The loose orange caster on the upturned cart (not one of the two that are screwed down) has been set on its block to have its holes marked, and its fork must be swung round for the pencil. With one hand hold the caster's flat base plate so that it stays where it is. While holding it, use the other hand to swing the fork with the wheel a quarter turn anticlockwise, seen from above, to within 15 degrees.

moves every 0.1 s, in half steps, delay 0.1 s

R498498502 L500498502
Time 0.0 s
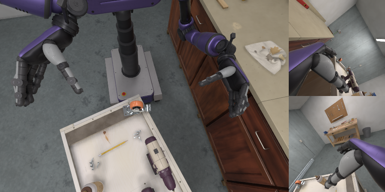C564 R414625311521548415402504479168t526482716i537682718m507683719r478684713l451681680e335534378 L588667328428498430431495572168t526518716i537318718m507317719r478316713l451319680e583729506

Rt512507502i500506498m500502500
R500498504t564546501i503526488m500516498r499507498l499501499
Rt600598477i507551469m500540492r498521493l495508495
Rt587641441i509558458m501560479r494551474l489518488
Rt516649418i507541467m501563465r493551471l482532473
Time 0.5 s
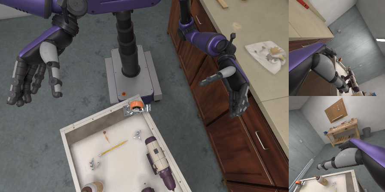C564 R414625311520548415402504479124t630576694i543726695m507725711r476709704l446686677e335534378 L588667328428498430430495572168t526518716i537318718m507317719r478316713l451319680e583729506

Rt468605436m501534477r494542470l484528474
Rt467548471i501509490m500518484r497516486l490518481
Rt485511495i498504496m500505495r499504495l495509489
Rt499485512i488465526m498460526r501479516l498501498
Rt488462521i484404546m499374531r505403534l504460526
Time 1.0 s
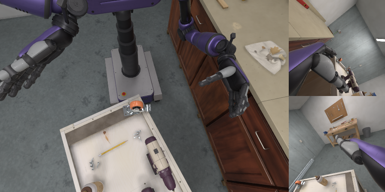C564 R414625311521548415402504479046t602674638i542737685m507756691r470743680l431712653e335534378 L588667328428498430431495572168t526518716i537318718m507317719r478316713l451319680e583729506

Rt470438518i487358536m502326473r510339490l519389521
Rt448425499i495386512m504367419r511354432l529362465
Rt452440488m504442425r509425410l521404427
Rt467463487i501484497m502490469r503484446l514469435
Rt487487495i501495499l505499474
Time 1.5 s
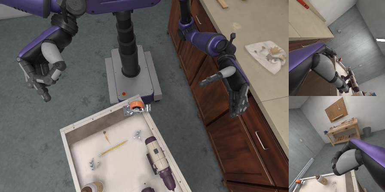C564 R414625312521549415403504478000t544582646i529592720m511576637r483570621l459567612e334534378 L588667328428498430430495572168t526518716i537318718m507317719r478316713l451319680e583729506

Rt494496495m500499496r500501495l502501493 L498498502
Rt497497498i500497499 Lt512493502i500494498m500498500
Ri500497499m500499496l500500499 Lt564454501i503474488m500484498r499493498l499499499
Ri500497499m500500497r500500499 Lt600402477i507449469m500460492r498479493l495492495
Ri501497499 Lt587359441i509442458m501440479r494449474l489482488
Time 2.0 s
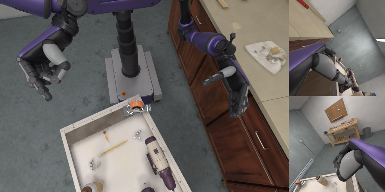C564 R414625311521548415402504479000t537577640i530587719m511576632r482571616l461568605e334534378 L588667328428498430430495572152t593475716i540294708m507298717r477307710l450320681e583729506

Ri500501500m500501498 Lt516351418i507459467m501437465r493449471l482468473
Ri500501500 Lt468395436m501465476r494459470l484472474
Ri500498500 Lt467452471i501491490m500482484r497484486l490482481
Ri500498500 Lt485489495i498496496r499495495l496491489
Ri500498500 Lt498515512i488535526m498539525r501520516l498496495
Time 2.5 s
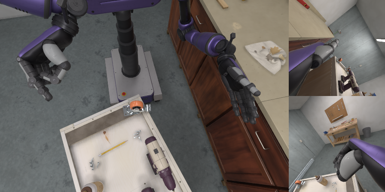C564 R414625311521548415402504479000t537577640i530585718m511576630r482571616l461568605e334534378 L588667328428498430430495572051t604323633i545257680m508236683r470252676l431286652e583729506

Lt488539521i484596546m499625532r504590535l504540527
Lt469562518i487642536m502674474r510659495l519612522
Lt448575499i495614512m504636423r511648426l528640470
Lt451561491m504559427r508580409l522597426
Lt468538492r503517444l514532435
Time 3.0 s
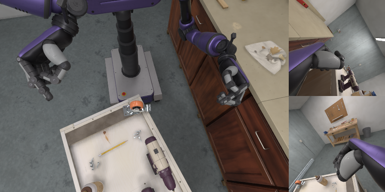C564 R414625311521548415402504479000t537577640i530584718m511576630r482571616l461568605e334534378 L588667329428499431431495572000t553407650i528407721m510423644r482430632l457431632e584729506

Lt488511491i501506498l505502474
Lt494503493i501506498m500501496r500500495l501500493
R506506504502496500500 L486500503500500498500t498501495i501505499m500501496
R514518503508492499500 L468502502502502494500m500501496l500499498
R520530505514486501500 L444504502503502488500t499500498m500499494
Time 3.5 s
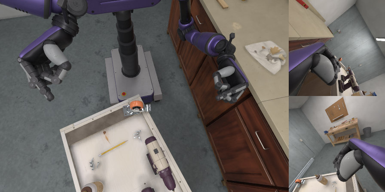C564 R416627312523551417403505476000t537577640i530584718m511576630r482571616l461568605e334535377 L585668329428500431431496572000t538423641i530417718m511425635r482430616l461432605e582729506

R526540504518482501500 L428506501505502484500
R532546506520476501500 L416508501507504482500e482504475
R536550506522472499500 L410508500509506481500e513496479
R537550508522470499500 L406510500509506479500e517496477
R537552508522468499500 L406512500507506478500
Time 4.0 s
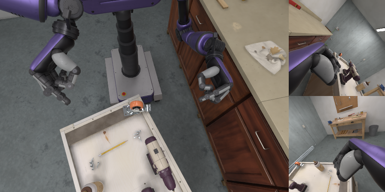C564 R426641313538565434410510458000t537577640i530584718m511576630r482571616l461568605e327540377 L563672328428517433432502573000t537423640i530416718m511423630r482430615l461432604e578730504

R537550508520464499500e452544497 L406512500507508478500e516496465
R535548508518464499500e450544499 L404512498509508477500e533492460
R537546510516464497500e450548499 L406514500508508475500
R535544510514464497500e448560495 L406514500508510475500e506496445
R531544508512462497500e439584488 L404514498508510475500e532486440
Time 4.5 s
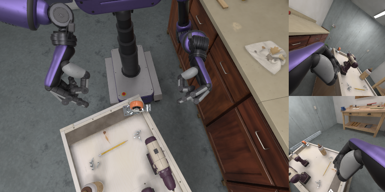C564 R437655316554574460427518434000t537577640i530584718m511576630r482571616l461568605e315550377 L538677328431537437437511576000t537423640i530416718m511423630r482430615l461432604e576731497

R531542508510462495500e441584492 L406516498510510475500e530484432
R531542508506462496500 L406520500510510473500e505490428
R529538508504462494500e456568499 L404518500510512473500e521484416
R527536508502462494500e452582497 L408520500510510475500e531478414
R524534506500462494500e458580499 L418522497511510477500e511480423
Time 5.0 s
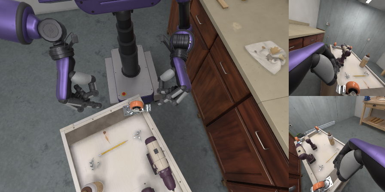C564 R447667319564575485454523414000t537577640i530584718m511576630r482571616l461568605e302567377 L514684328441559445444519580000t537423640i530416718m511423630r482430615l461432604e577728482

R523534509498464494500e468562500 L430520499507510486500e506484441
R521530509495464492500e472560502 L444516502e525484458
R521530511493464492500e470570502 L466512502e532486474
R516528507491466491500e476566500 Le525490484
R514526507489468491500 L498500502
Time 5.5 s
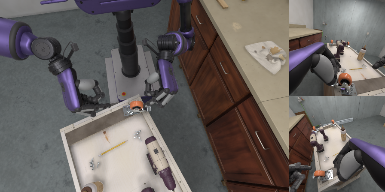C564 R453676322568573507487521403000t537577640i530584718m511576630r482571616l461568605e294581379 L502689328444564448447520583000t537423640i530416718m511423630r482430615l461432604e579726474

R515526509487468491500e490548497
R513524509485468491500e490556497 L500498502500502500500
R508524507483470491500e490552497
R507522508483472491500e496548494
R507518508481472491500e498552494
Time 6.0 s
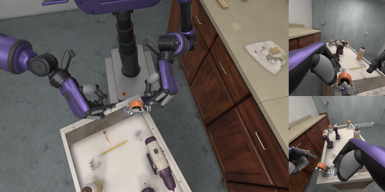C564 R457684325568571520519509402000t537577640i530584718m511576630r482571616l461568605e290591380 L502689328443564449449520583000t537423640i530416718m511423630r482430615l461432604e580726474

R507516510479472489500e498554494
R503520508479474489500e501548492
R501518508477474489500e503538490
R501518510475476492500e507536490 Le501496490
R499516510475478492500e507536490
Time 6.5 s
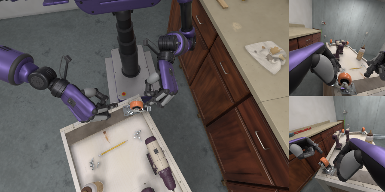C564 R459689327566571524546488412000t537577640i530584718m511576630r482571616l461568605e288599381 L502689328443564449449520583000t537423640i530416718m511423630r482430615l461432604e580726474

R497514508475478490500 Le501496492
R495516508475478490500
R497514508475478490500
R493516512473478492500
R493514510473480490500e509534489
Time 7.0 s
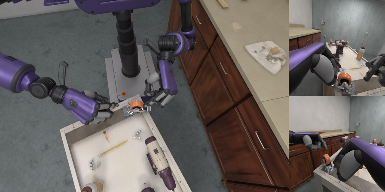C564 R458694329566572522562464431000t537577640i530584718m511576630r482571616l461568605e287606381 L502689328443564449449520583000t537423640i530416718m511423630r482430615l461432604e580726474

R491510509475482490500
R493510510479484491500
R495506508482488493500e519518483
R495504508486490495500e521510481
R496502504492494497500e519502481
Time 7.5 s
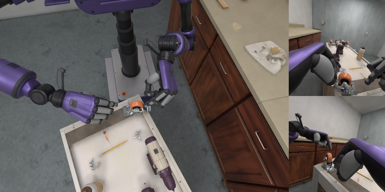C564 R456696330568571517568447449000t537577640i530584718m511576630r482571616l461568605e286611382 L502688328443564449449520583000t537423640i530416718m511423630r482430615l461432604e580726474

R498502502498498498500
hold
hold
hold
hold
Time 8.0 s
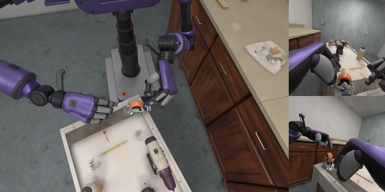C564 R456696330569571517568446451000t537577640i530584718m511576630r482571616l461568605e286611382 L502689328443564449449520583000t537423640i530416718m511423630r482430615l461432604e580726474

R500498504
L500498504
R500496504 L500496504
hold
L498498502
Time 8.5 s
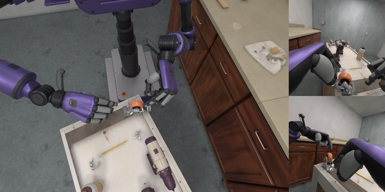C564 R456696330569571517568446451000t537577640i530584718m511576630r482571616l461568605e286611382 L502688328443564449449520583000t537423640i530416718m511423630r482430615l461432604e580726474

hold
R502500504
R515506509498498500500
R527514516
R533524518496496498500
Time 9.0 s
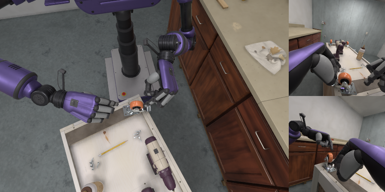C564 R459697332568571517569446452000t537577640i530584718m511576630r482571616l461568605e288613380 L502688328443564449449520583000t537423640i530416718m511423630r482430615l461432604e580726474

R531534518494496498500 L496498500
R525544514492496497500 L488500495
R519548513494496496500 L477506489500498500500e489496479
R509546507496498496500 L473516488e504492476
R502538504498500498500 L475524492e521488479
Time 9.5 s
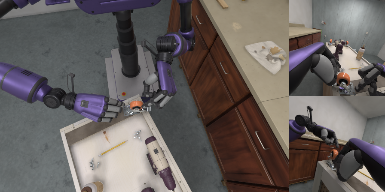C564 R466709335569571517570442458000t537577640i530584718m511576630r482571616l461568605e293623377 L498690326443564449448520583000t537423640i530416718m511423630r482430615l461432604e579725472

R500532502 L486528497e518494493
R500522502 L490528503e508500505
R500516504 L494524504e505500508
R498514502 L498518504e502500506
R500510502i500498499 L500508504500498500500e502498498
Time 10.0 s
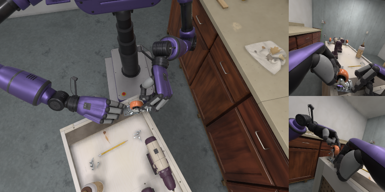C564 R466715335569570517570442458000t537577640i530584718m511576630r482571616l461568605e294628376 L496697325443564449448520583000t537423640i530416718m511423630r482430615l461432604e580726474

R498512502
Ri500499500 L498500502500500500500
Ri500501501
hold
Ri500497499
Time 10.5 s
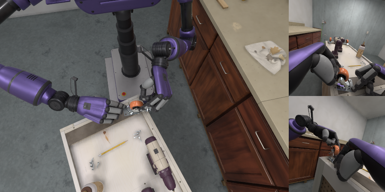C564 R466715335569570517569441458000t537577640i530586719m511576630r482571616l461568605e294629377 L496698325443564448447520583000t537423640i530416718m511423630r482430615l461432604e581726475

hold
L501496508
L501496516
Ri501497499 L501496520500498500500
Ri501496499 L501498522500494500500
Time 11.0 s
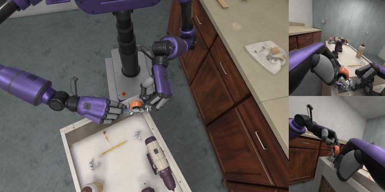C564 R466715335569570517569441458000t537577640i530585718m511576630r482571616l461568605e294629377 L496697328444564448447520582000t537423640i530416718m511423630r482430615l461432604e581726477

L500500526500492500500i499498501
L500502530500490500500i500503499
L498500534500488500500i500501500e475510514
L492498539500486500500i500503499e488504503
Ri500495498 L488500539502484498500i500499500e499498490
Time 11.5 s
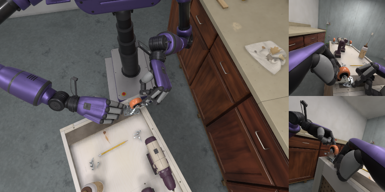C564 R466715335569570517569441458000t537577640i530585718m511576630r482571616l461568605e294629377 L497697336449564442438520576000t537423640i530417718m511423630r482430615l461432604e575729484

L484502539502486498500e505494480
L478502535502488500500e506494472
Ri501493498 L476502534502488500500i500501500e504494464
L474500528502490500500e497492458
Ri501492497 L473500524504492500500e482496467
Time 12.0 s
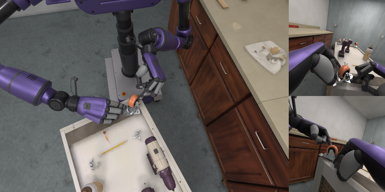C564 R466715335569570517569441458000t537577640i530585718m511576630r482571616l461568605e294629377 L493697345458563434428521566000t537423640i530417718m511423630r482430615l461432604e574729481

Ri501494498 L475502518504492500500i500499500e469500478
R498512502 L475502516504494500500
Ri501494498 L479500511504494500500
L483500509502496498500i500498501
L486500507500498500500i500501500
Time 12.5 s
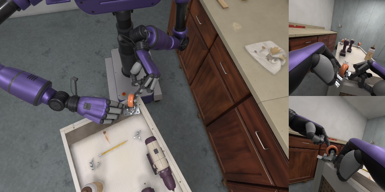C564 R466715335570570517569441458000t537577640i530584718m511576630r482571616l461568605e294629377 L488697348463564432423520561000t537423640i530415718m511423630r482430615l461432604e565730480

L490500507502498500500i500501500
hold
hold
hold
L500498500
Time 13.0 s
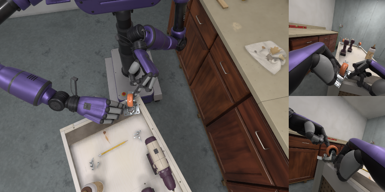C564 R466715335569570517569441458000t537577640i530584718m511576630r482571616l461568605e294629377 L487697349464564433422520560000t537423640i530417718m511423630r482430615l461432604e562730480

Ri500494498 L508490501
L518480503
L523464509
R498510502 L523452511e508492471
R498498502 L521438519e500492464
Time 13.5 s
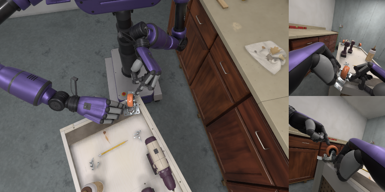C564 R466715335569570517569441458000t537577640i530584718m511576630r482571616l461568605e294629377 L491690350463564433423519560000t537423640i530417718m511423630r482430615l461432604e564730478

R498482502 L522432523e491492458
R496460502 L524432504e491488447
R494440498i499501500 L531438478e498482438
R485430489i499504501 L538450461e506480439
R473428482 L538460463e513484451
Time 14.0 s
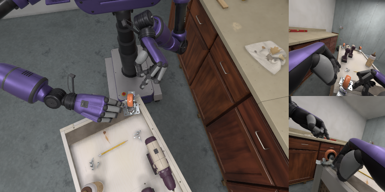C564 R464704333569571516569442457000t537577640i531580717m511576630r482571616l461568605e291621378 L499674347463565433423519561000t537423640i530417718m511423630r482430615l461432604e562726466

R456434473i499503501 L534470474e516488465
R444444464i500500501 L527476482e517490477
R443458462 L515488491e511496489
R448470465i500501500 Le508498495
R458482473i500501500
